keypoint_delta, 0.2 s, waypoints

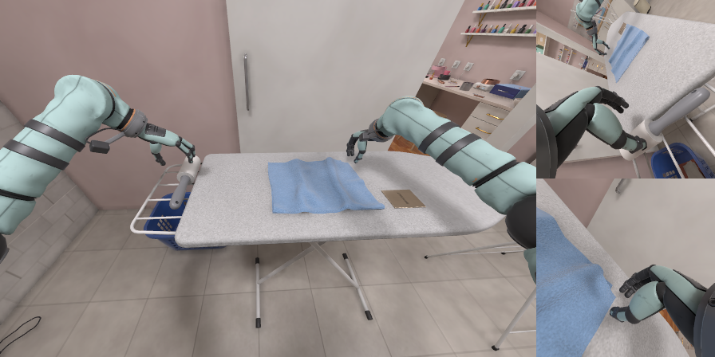R 293 324 511, 0 100 1, -12 -1 99, 28, tips 13 19 104, 18 60 106, 4 60 105. L -249 284 413, -5 97 22, -97 1 -26, 59, tips 12 -4 105, 18 -75 106, 3 -75 105. Camera 1249, 1 64 77, 100 -2 0

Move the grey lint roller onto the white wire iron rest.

R500500500500500495499500504t500500500i500500500m500499500 L494514519494497519511498502t500504500i500496500m500496500
